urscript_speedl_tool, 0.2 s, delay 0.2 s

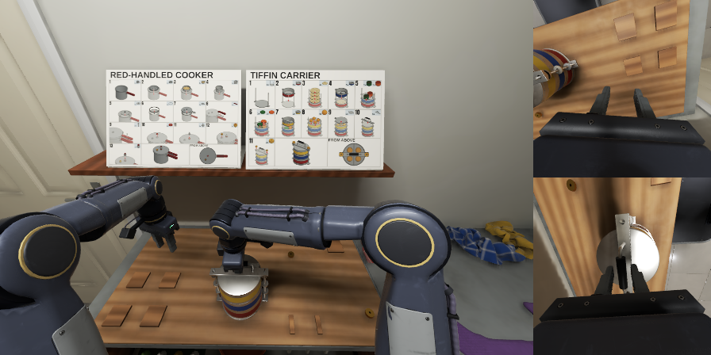R -83 517 361, 0 98 19, -1 19 -98, 30. L -327 512 421, 0 100 -1, -94 0 34, 42. Base. Head 0 31. Camera 723, 0 51 86, 100 0 0

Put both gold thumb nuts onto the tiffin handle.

speedl(in_tool([0.004, -0.024, -0.117, -0.07, 0.00, -0.02]), a=5) # right
rq_move(186) # right
speedl(in_tool([-0.078, -0.118, 0.059, -0.01, 0.01, -0.44]), a=5) # left
rq_move(157) # left
set_base([0.000, 0.000, 0.00])
set_head([0.00, 0.00])
